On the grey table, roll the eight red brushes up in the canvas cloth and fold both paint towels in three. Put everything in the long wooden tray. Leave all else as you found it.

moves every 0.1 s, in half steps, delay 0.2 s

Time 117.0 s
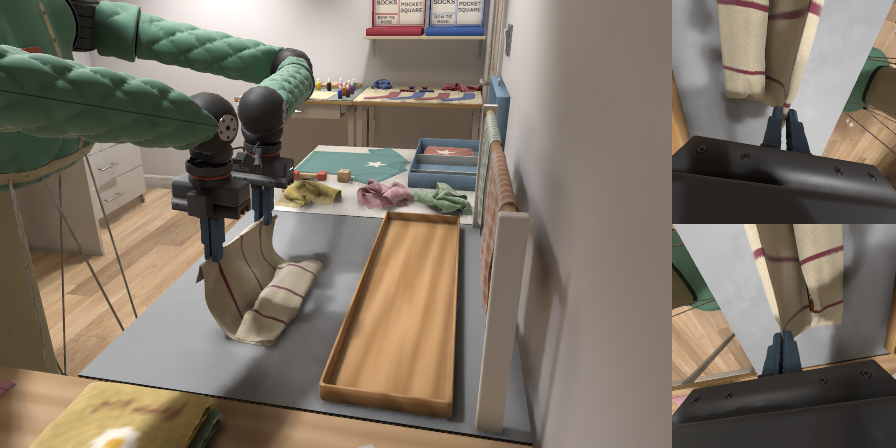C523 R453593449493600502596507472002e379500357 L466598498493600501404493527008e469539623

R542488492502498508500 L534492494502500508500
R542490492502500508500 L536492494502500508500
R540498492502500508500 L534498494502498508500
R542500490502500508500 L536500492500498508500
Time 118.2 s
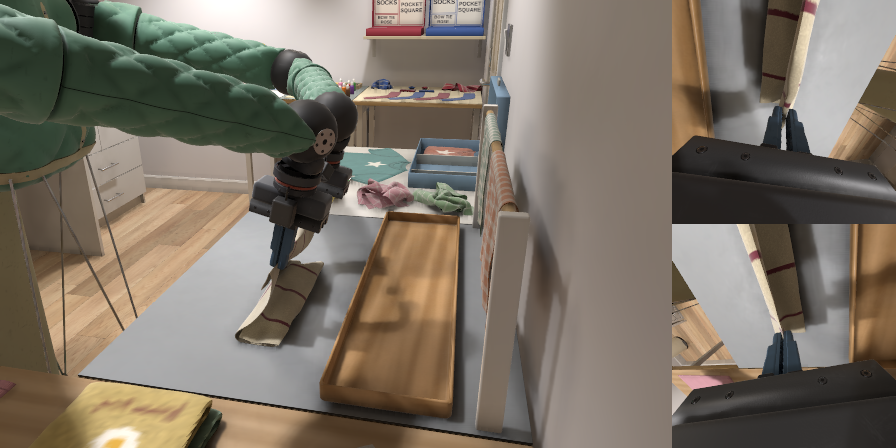C523 R479596443475597505593526475002e399499367 L488600493475597506406474524008e470539613

R524526496502498508500 L518520496502498508500
R520528496502498508500 L514522496502500508500
R516530496502498508500 L512524498502500508500
R514532496502500506500 L510526500502500506500
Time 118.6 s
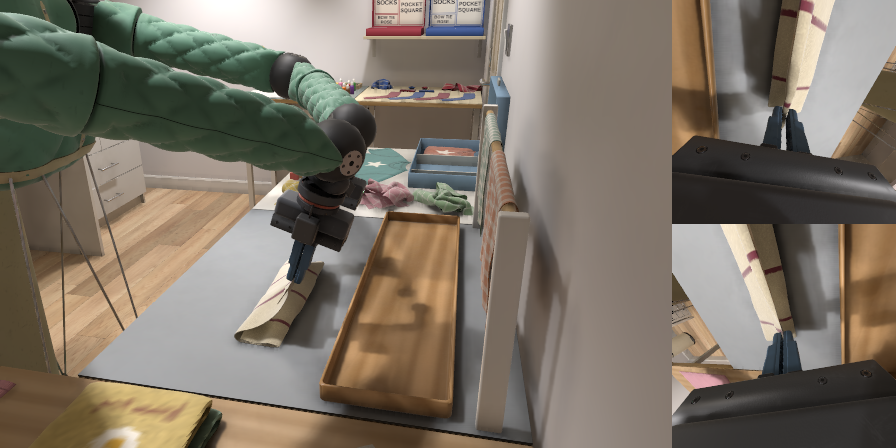C523 R485602441469595507592532477002e405503371 L492604492469595507408468523008e469542608

R510534498502500506500 L508526500502498506500
R508534500502500508500 L506526500502498508500
R506532500502498508500e540526532 L504524500502498508500
R504530500500498508500 L504524500502500508500
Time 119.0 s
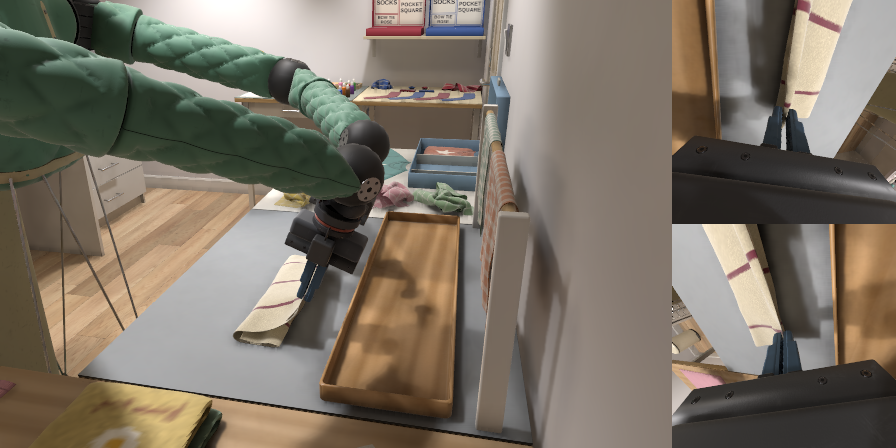C523 R488609440464593508590537478002e409508374 L494610491464593508410463522008e469545605

R500524500502498508500 L500520500502500508500
R496524500502500510500 L496518502502498510500
R494522502502500510500 L496516502502498510500
R496518502502498510500 L496514502502500510500
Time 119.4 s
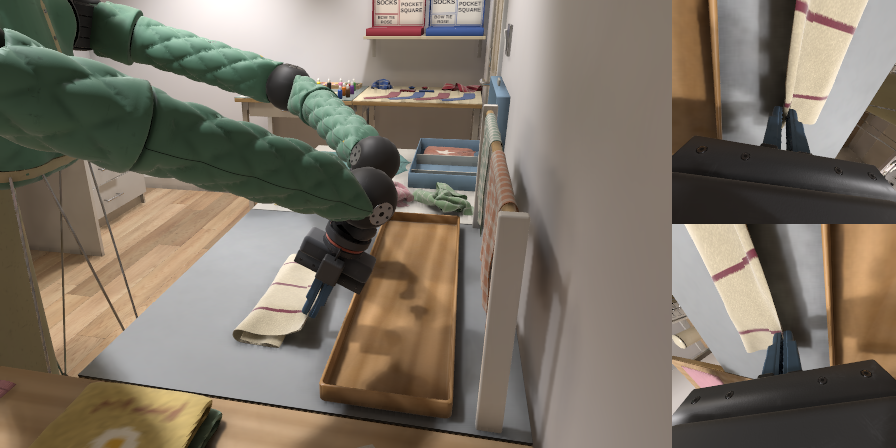C523 R489616440458590509588543479002e413511377 L495616491458590509412457520008e468548601

R496512502502498508500 L496510502502500508500
R496508502502500506500 L496506502502500504500
hold
L496498502
